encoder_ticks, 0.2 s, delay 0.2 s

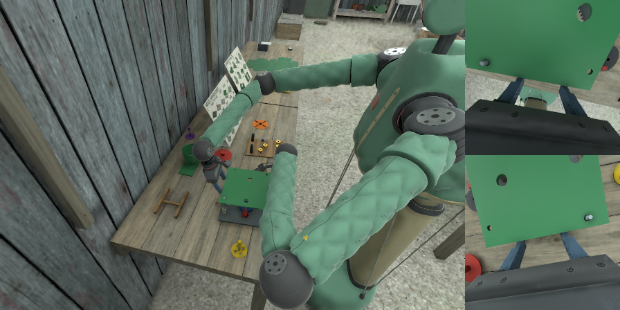R joints 74 8 -96 80 94 -89 -112, 701 163 108, -35 -7 -93, -7 100 -5, 70. L joints 64 50 -96 137 55 -83 94, 462 130 115, 6 -4 -100, 7 -100 4, 71. Torso joints 810. Base. Camera 484 891 944, 17 -73 -66, -97 -24 2
2895,2144,958,2956,3117,1033,774,70,2773,2613,951,3612,2670,1101,3122,71,810,0,0,2048

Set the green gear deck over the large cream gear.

2888,2143,957,2955,3117,1036,780,70,2769,2612,948,3607,2657,1105,3115,70,810,0,0,2048
